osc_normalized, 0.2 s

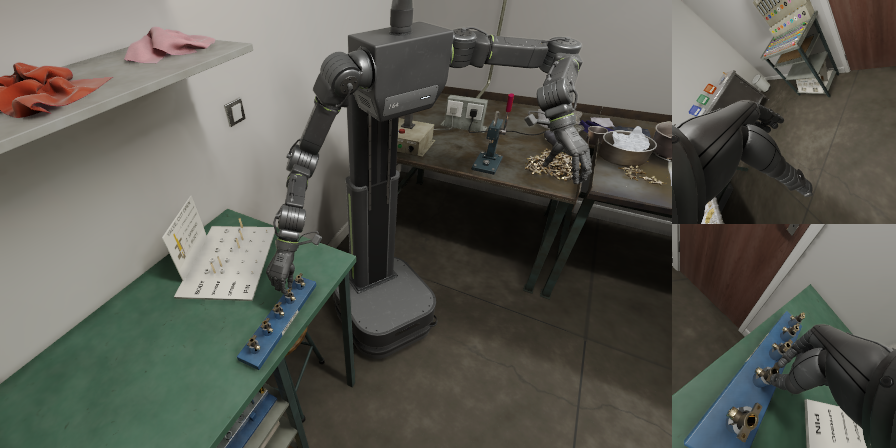R 339 -542 80, 0 0 -100, 64 -77 0, 5, tips 12 27 105, 13 52 105, 5 37 62, -8 34 55, -18 33 50. L 524 221 316, 0 0 -100, -100 0 0, 81, tips 13 10 103, 18 -89 104, 3 -90 105, -11 -90 102, -24 -88 86. Base. Camera 1047 -675 880, -71 30 -64, 44 90 -6

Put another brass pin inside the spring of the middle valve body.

[-0.019, 0.003, 0.096, 0.000, 0.000, 0.000, 0.87, 0.000, 0.000, 0.000, 0.000, 0.000, 0.000, 0.000, 0.000, 0.000, 0.000, 0.000, 0.000, 0.000, 0.000, 0.000, 0.000, 0.000, 0.000, 0.000, 0.000, 0.000, -1.00, 0.000, 0.000, 0.000, 0.000, 0.000, 0.000, 0.000, 0.000, 0.000, 0.000, 0.000, 0.000, 0.000, 0.000, 0.000, 0.000, 0.000, 0.000]
